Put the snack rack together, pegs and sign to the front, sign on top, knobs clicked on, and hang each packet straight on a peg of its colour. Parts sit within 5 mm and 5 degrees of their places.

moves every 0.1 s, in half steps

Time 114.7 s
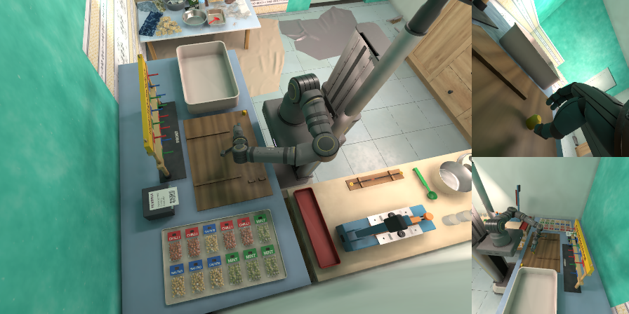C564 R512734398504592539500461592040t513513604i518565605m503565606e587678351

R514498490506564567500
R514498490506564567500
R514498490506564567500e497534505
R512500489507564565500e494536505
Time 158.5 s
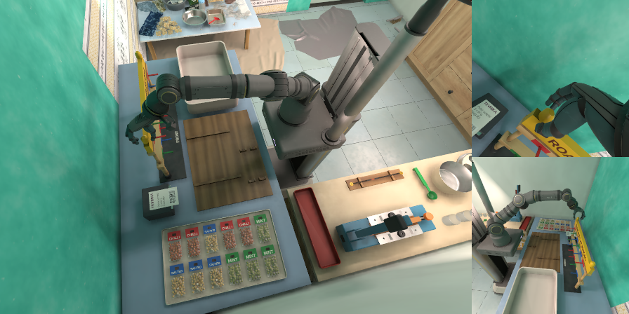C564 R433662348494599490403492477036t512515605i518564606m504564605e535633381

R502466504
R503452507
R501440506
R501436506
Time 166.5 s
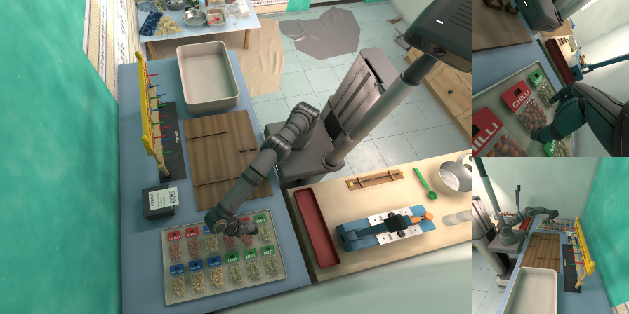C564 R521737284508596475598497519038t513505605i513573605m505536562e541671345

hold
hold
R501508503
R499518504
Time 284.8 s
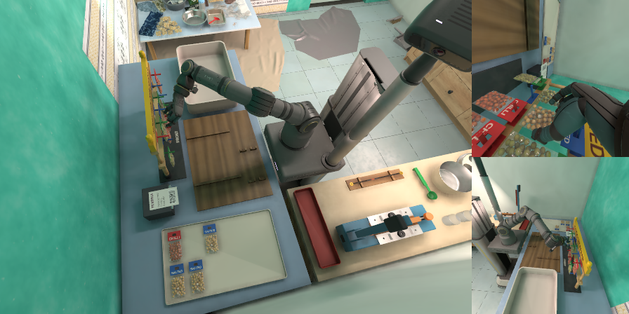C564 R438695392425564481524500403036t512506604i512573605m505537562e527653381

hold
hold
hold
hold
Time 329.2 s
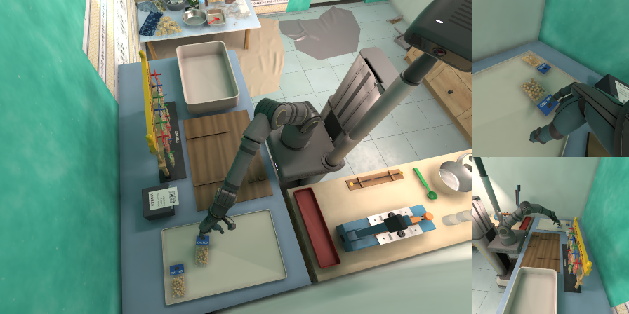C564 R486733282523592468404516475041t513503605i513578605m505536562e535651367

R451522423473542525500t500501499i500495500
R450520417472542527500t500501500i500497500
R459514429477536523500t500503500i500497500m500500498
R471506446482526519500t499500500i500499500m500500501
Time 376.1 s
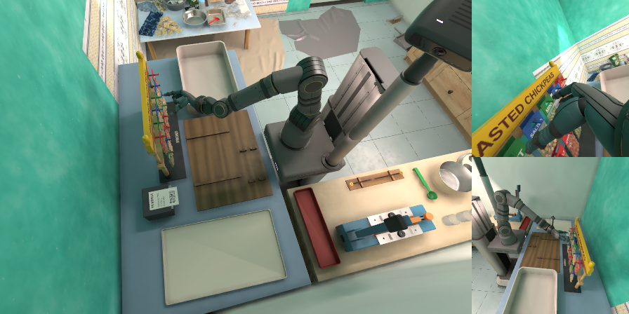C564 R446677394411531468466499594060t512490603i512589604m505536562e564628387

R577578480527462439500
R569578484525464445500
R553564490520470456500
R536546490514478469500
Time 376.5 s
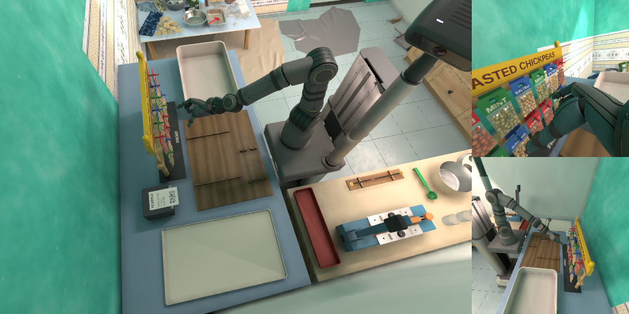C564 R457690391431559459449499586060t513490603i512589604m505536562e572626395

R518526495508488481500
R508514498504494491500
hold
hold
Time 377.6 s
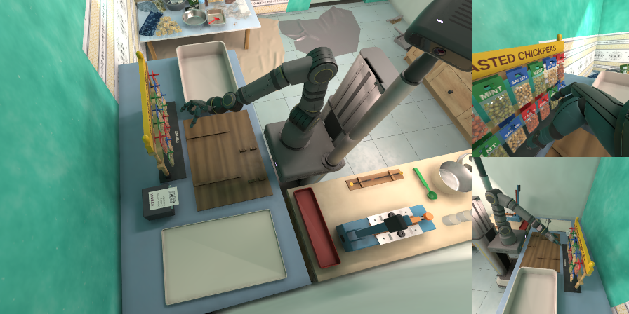C564 R458693393435564460447500585049t513497605i513581605m505536562e572626395

R457530582500526500500t500512500i500488500
R446538601499534502500t500511500i500487500
R440542614499536502500t500512500i500487500
R440546617497536505500t500509500
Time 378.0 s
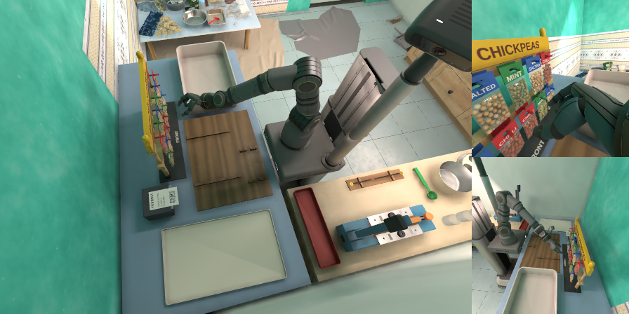C564 R449699409428563471463501593027t513512605i512565605m505536562e561629388

R439546618497534512500t500503500i500498500m500500499
R443548616495530525500t500498500i500499500m500500501
R444550612491522542500t500503500i500496500
R446550601487512559500m500500501e407558572
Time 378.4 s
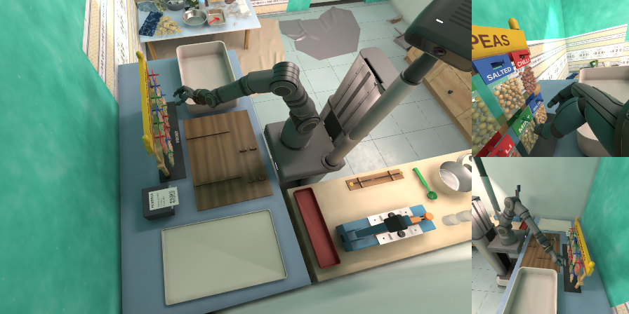C564 R439707428416552482479499598023t513514605i513562605m505536563e545635390

R450546587484504569500t500505500e408572575
R462538563484498562500i500497500m500500499
R474528542489498548500t500503499i500496499m500500498
R486514524493498529500t500502500i500499500m499500500
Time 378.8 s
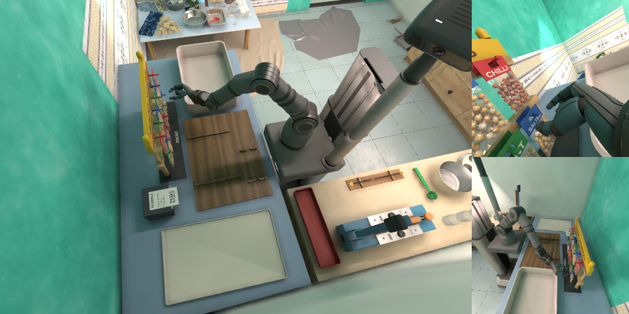C564 R433712439405522480479500598016t513518604i513558605m505536561e532646400

R492506512497500515500t500501500i500501500m500500501
hold
hold
Ri500501500
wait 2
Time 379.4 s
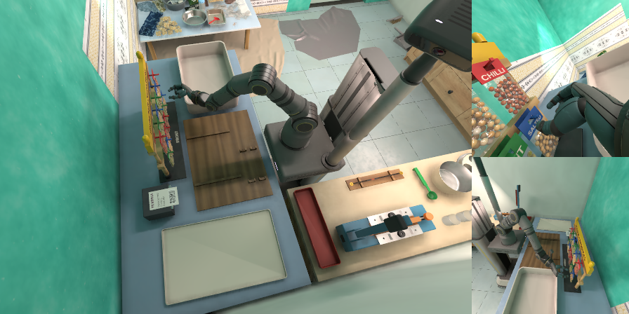C564 R432712440404517480479500598017t513519605i513560605m506536563e530648401

R496498499
R491498499
R481498497
R473498494
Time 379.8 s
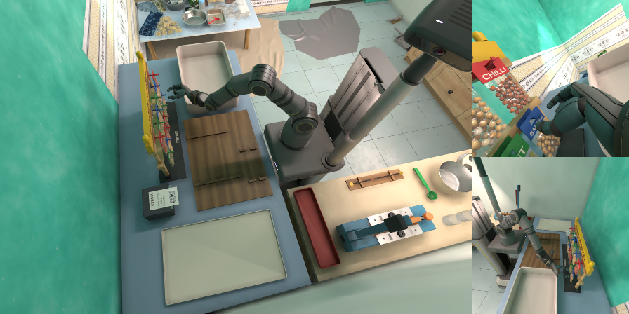C564 R430712439404517480479500598017t513519605i513560605m506536563e530649401

R468498493499500502500
R470498491
R476498493
R482498495
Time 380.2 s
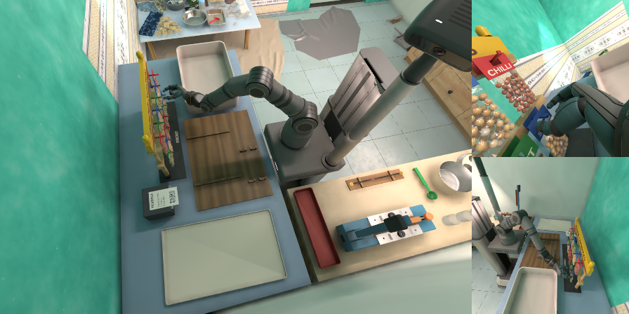C564 R426712438404517479479500598017t513519605i513560605m506536563e528651401

R487498498
R489498498
hold
hold
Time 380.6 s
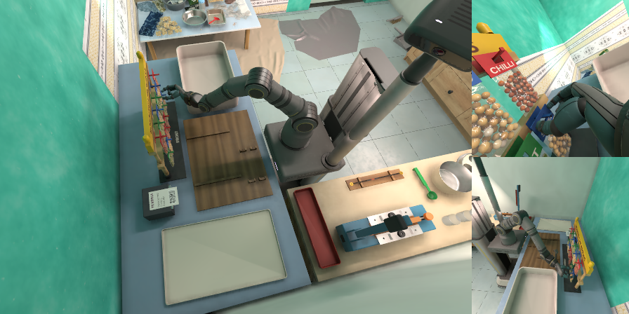C564 R424712438404517479479500598017t513519605i513560605m506536563e527652401

R500500500
R506500502
R517500504
R529500507
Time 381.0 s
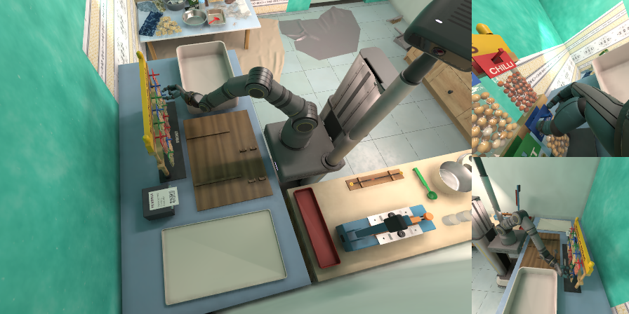C564 R426712438404517479479500598017t513519605i513560605m506536563e527652401

R535502509
R536502508
R529502507
R521500505
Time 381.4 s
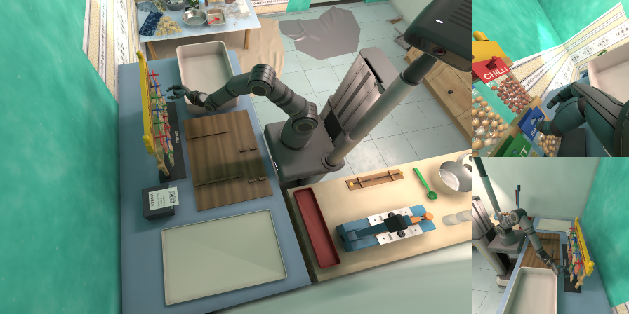C564 R431712439404517479479500598017t513519605i513560605m506536563e530649402

R512500503
hold
R502500501
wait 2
R509498494501494498500t500494500i500506500
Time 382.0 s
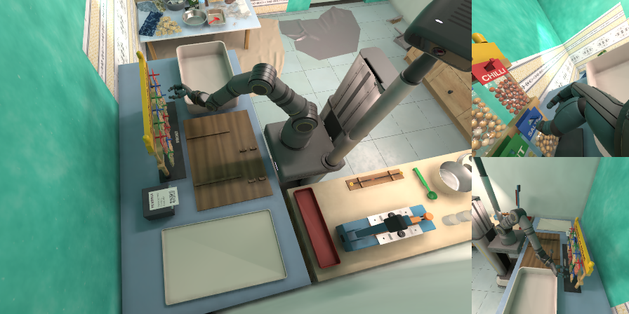C564 R432712440404517479479500598017t513519605i513560605m506536563e530648402

R520494482502486497500t500488500i500511500
R539490464504474493500t500483500i500516500
R557486444507462490500t500482500i500517500
R574482430509450487500t500482499i500516499
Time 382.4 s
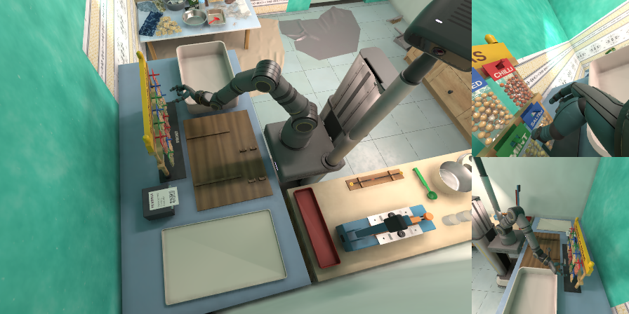C564 R437711435407520469468499595042t513502605i513577605m506536563e534644403

R584480419510444485500t500487498i500512498
R589480415510440482500
R588478413510440482500
R586480416510442482500
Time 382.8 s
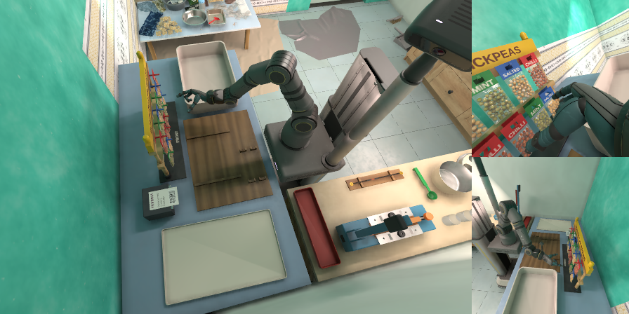C564 R451708421423530444441498581060t513490603i513589604m506536563e546636404

R580482421510446485500
R563486439508456488500
R544490457506468492500
R524494475503480495500
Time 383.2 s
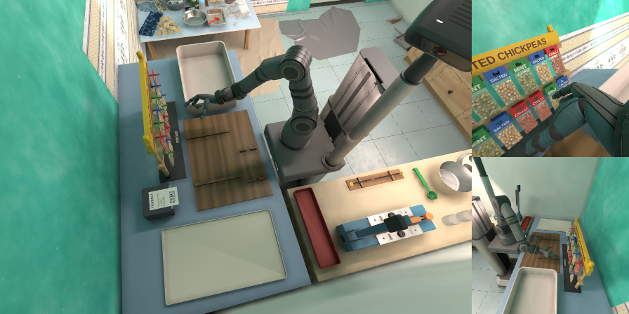C564 R463706409441538428422499563060t513490603i513589603m506536563e555631403

hold
hold
hold
hold
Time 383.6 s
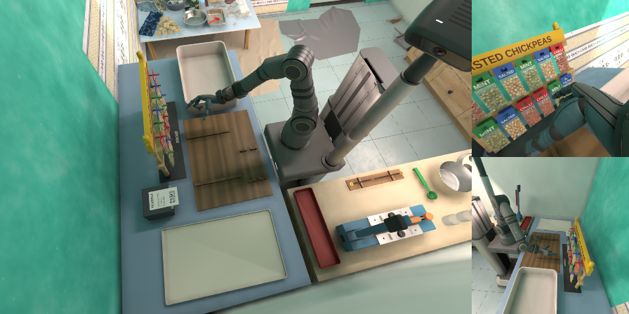C564 R465705408445539426420500560060t513490603i513589603m506536563e556631403

hold
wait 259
R492502509500506500500t500503501i500497501
R480504518499512502500t500512502i500487502
R461510536496524507500t500517502i500483502
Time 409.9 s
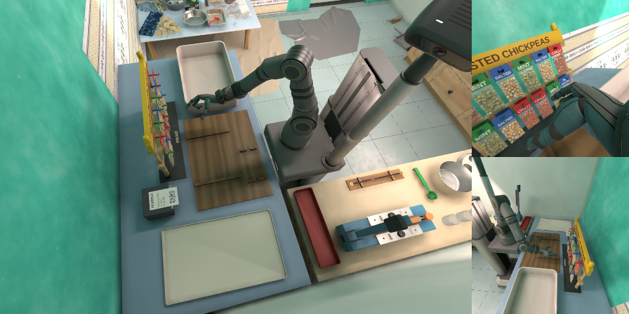C564 R463706410442538428422499562049t513497605i513581605m506536563e556631403

R444514554493536510500i500486501
R428518570491546513500t500510500i500489500
R420522579490554515500t500509500i500490500
R413524581489556517500t500510500i500490500
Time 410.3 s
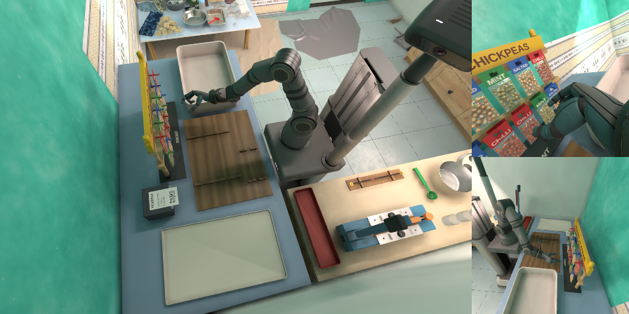C564 R451708421424530443439498579028t513511605i513565606m506536563e547635404

R412524583489558517500t500509500i500495500
R414522580490556515500t500499499i500496499
R421520574491552513500t500501499i500495499m500500498
R436518558492542512500i500499500m499500500e444548486
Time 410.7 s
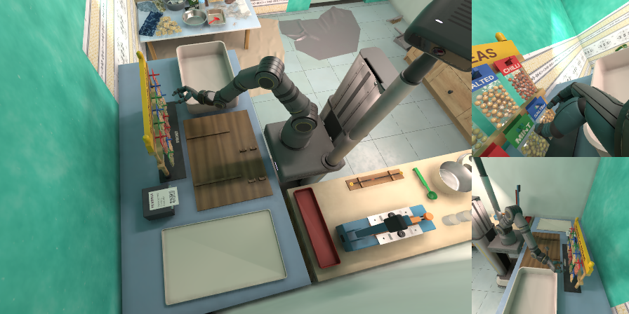C564 R437711434408521466465499594020t513515604i513559605m506536562e536643404

R456512540494530508500t500505500i500498500m500500499
R475506522497518505500t500504500i500498500m500500498
R488502511t500501500i500501500m500500501
Rt500501500
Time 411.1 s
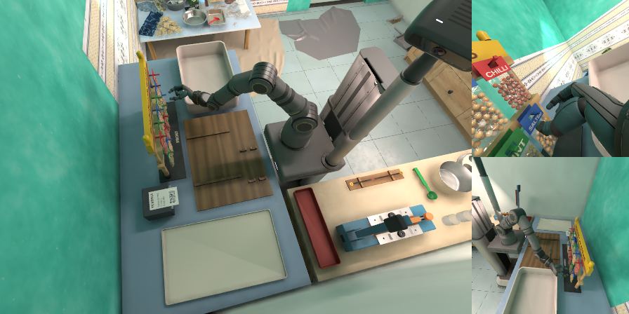C564 R433713438405518475475500597017t513518604i513559605m505536562e531648403

hold
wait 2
R496498499
R489498498
R479498495500502500500
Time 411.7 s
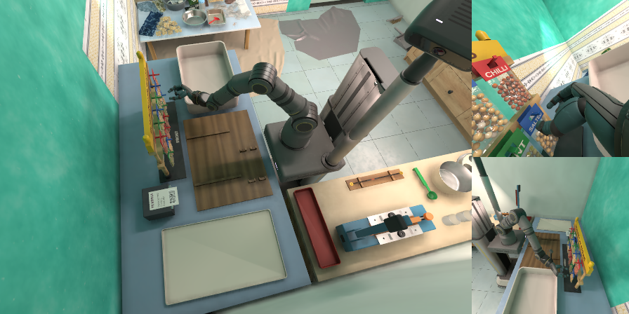C564 R432713438405518476475500597017t513519604i513560605m505536563e530648403

R472496495
R466496494
R467496495
R472496495499500502500
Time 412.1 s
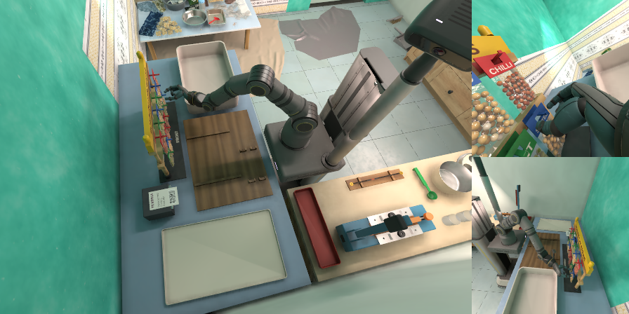C564 R427712437404518476476500597017t513519604i513560605m505536563e528650402

R481496497
R488498499
R492498502
R493500503
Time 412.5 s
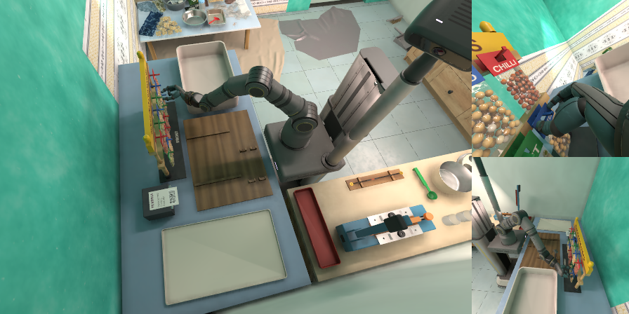C564 R425712437404517476476500597017t513519604i513560605m505536563e527651402

R493500503
hold
R496498502
R502500504
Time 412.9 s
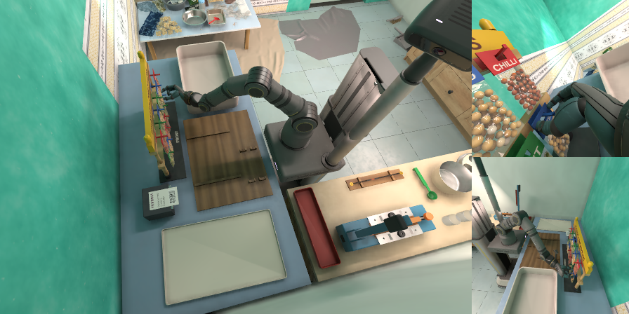C564 R424712437404517476476500597017t513519604i513560605m505536563e527652402

R509500504
R521502505
R530500506
R536502508
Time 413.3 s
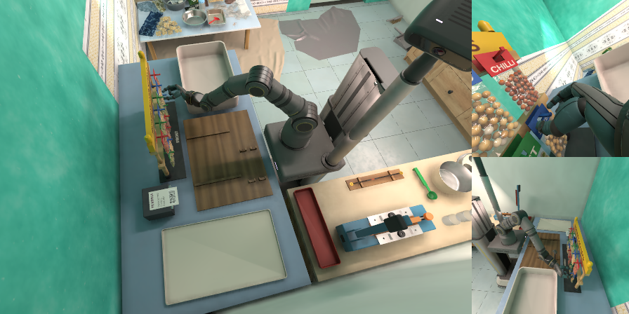C564 R426712438404517476476500597017t513519604i513560605m505536563e528651402

R536502508
R530502506
R521500505
R512500503
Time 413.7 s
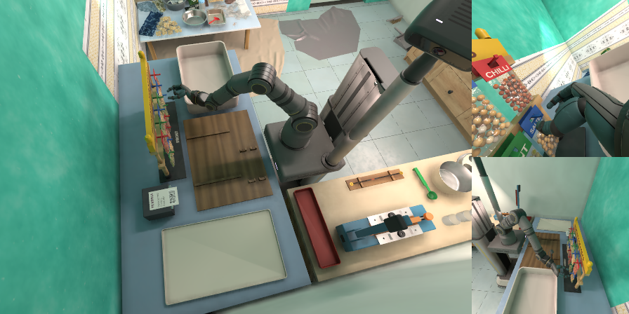C564 R431712439404517476476500597017t513519604i513560605m505536563e530649403

hold
R503500502
hold
hold
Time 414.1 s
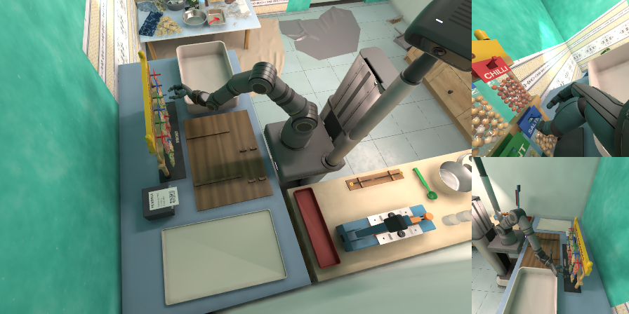C564 R432712439404517476476500597017t513519604i513560605m505536563e530648403

hold
hold
R504488493t500494500i500506500
R514472483501498503500t500488500i500511500
R530444467500498507500t500488500i500511500
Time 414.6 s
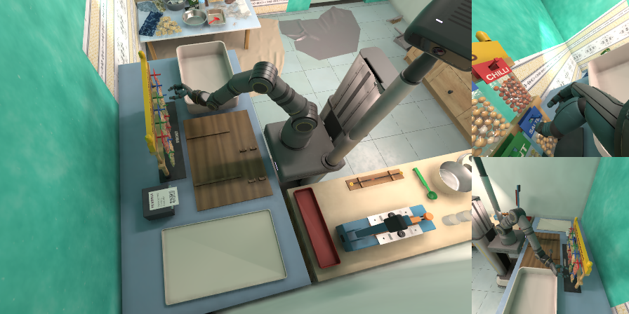C564 R433711439404517476476500597025t513514604i513566605m505536563e531647403

R543422454498496511500
R552402441495496514500
R554394435495494514500
R544394428495496514500
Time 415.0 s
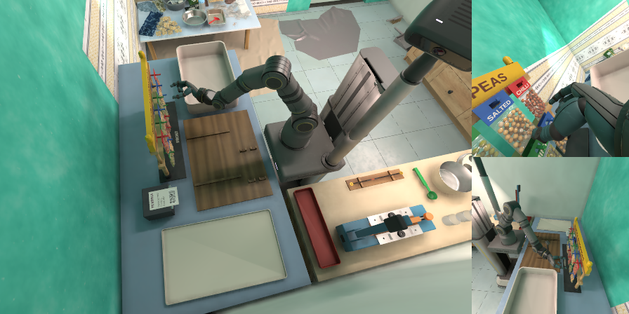C564 R440697430404510474474500597036t513506604i513572605m505536563e542637399

R528400420497498512500
R501408409498500511500
R480416402499502509500
R459424397499504509500
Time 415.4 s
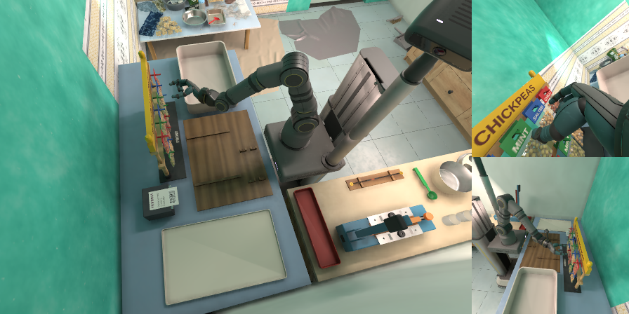C564 R443681417404504474474500596036t513506604i513572605m505536563e553631395

R450434399498506506500
R454450415499506504500
R465466438
R480480465499502502500
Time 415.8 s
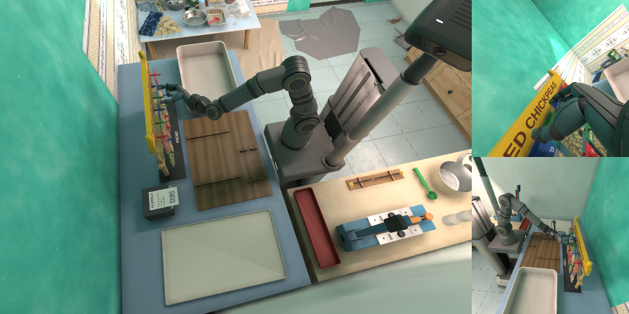C564 R436672402403501476476500597036t513506604i513572605m505536563e553631391

R490488483499502502500
hold
hold
hold
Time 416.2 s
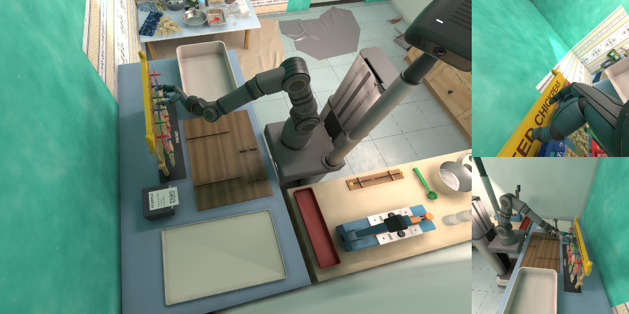C564 R435670400403500477477500597036t513506604i513572605m505536563e552632390

hold
R496500502
R490502500
R479502498
R472500495
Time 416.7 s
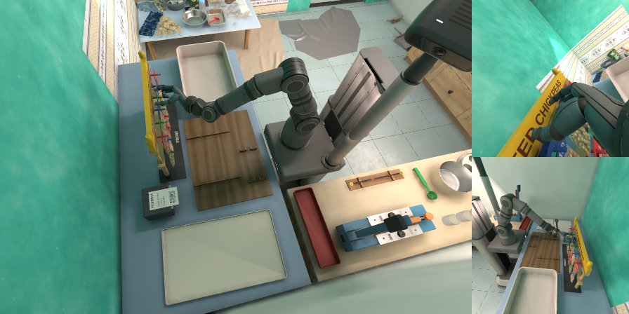C564 R433671400403500477477500597036t513506604i513572605m505536563e551632390

R466500494
R466500494
R466500494
R468500493
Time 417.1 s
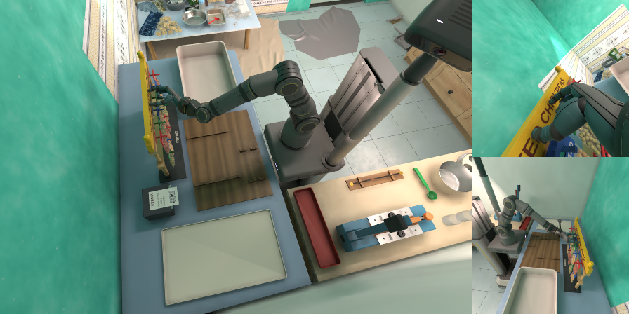C564 R428671399403500477477500597036t513506604i513572605m505536563e547634390

R470500494
R472500495
R476500496
R482500498
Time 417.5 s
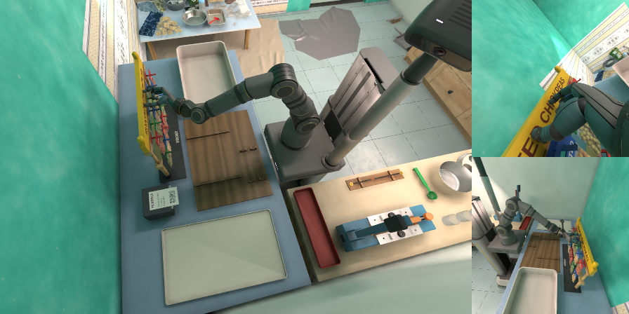C564 R423671398403500477477500597036t513506604i513572605m505536563e544637389

R497500501
R508500503
R514500505
R517500504
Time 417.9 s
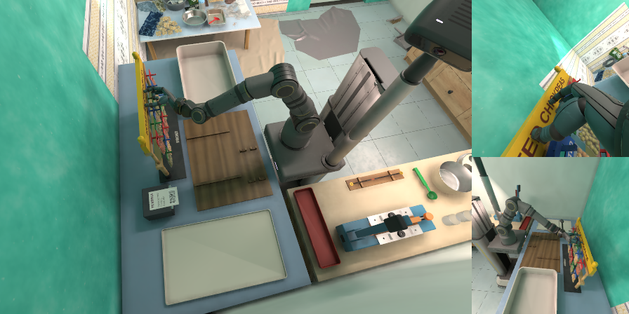C564 R424671398403500477477500597036t513506604i513572605m505536563e544636389

R517498504
R514498505
R514500505
R515500506
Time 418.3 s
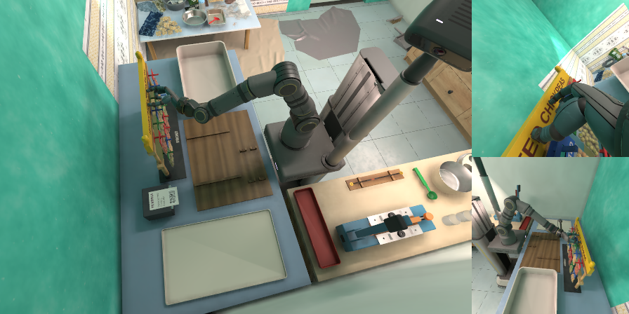C564 R427671398403500477477500597036t513506604i513573605m505536563e546635389

R524500507
R532500510
R533500508
R529498507
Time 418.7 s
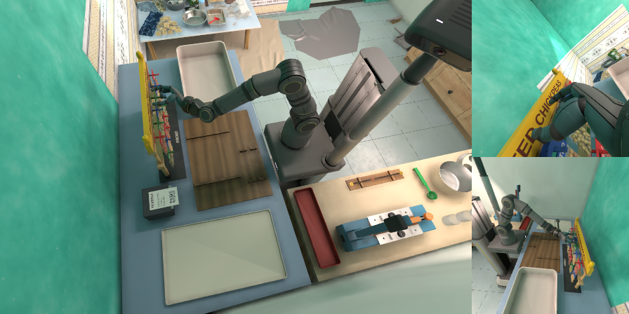C564 R432671400403500477477500597036t513506604i513573605m505536563e549633390

R518500505
hold
hold
hold
hold
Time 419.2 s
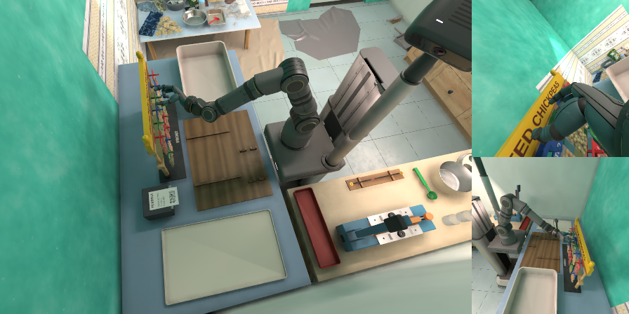C564 R434671400403500477477500597036t513506604i513573605m505536563e551632390

R510502500503496492500t500495500i500505500
R522506496508492484500t500490500i500511500
R547514491516486465500t500485499i500515499
R568526486525478449500i500511498
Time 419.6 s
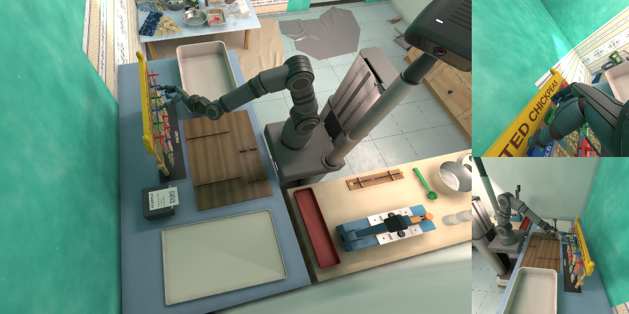C564 R438673399404512473473498596055t513493604i513586605m505536563e555631391

R580544479528472437500
R586560474528468434500
R580576467524466436500
R574582466520466441500
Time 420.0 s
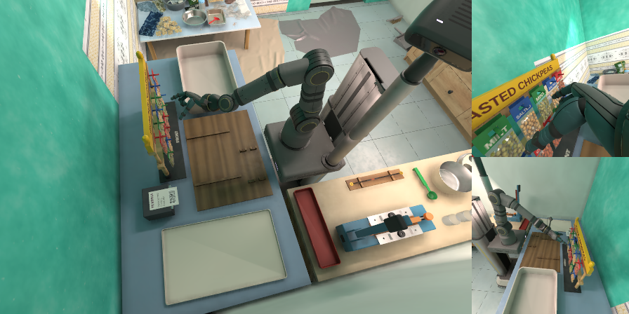C564 R452683395420548463456496590060t513490603i513589604m505536563e569627394

R556572471514472454500
R539554478510480468500
R521532487506488480500
R511516495
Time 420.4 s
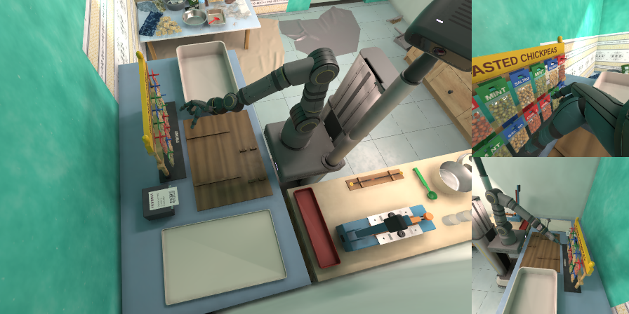C564 R459692391435563458446500584060t513490603i513589604m505536563e573626394

hold
hold
hold
hold
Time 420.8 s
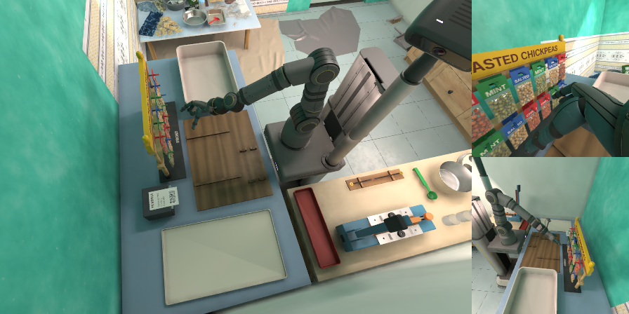C564 R459693391436564458445500584060t513490603i513589604m505536563e573626394

hold
hold
hold
hold
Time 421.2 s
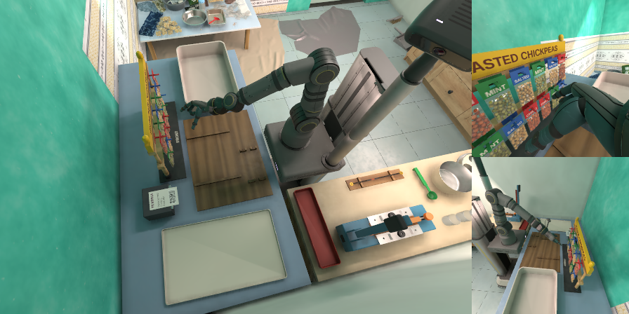C564 R459693391436564458445500584060t513490603i513589604m505536563e573626394

hold
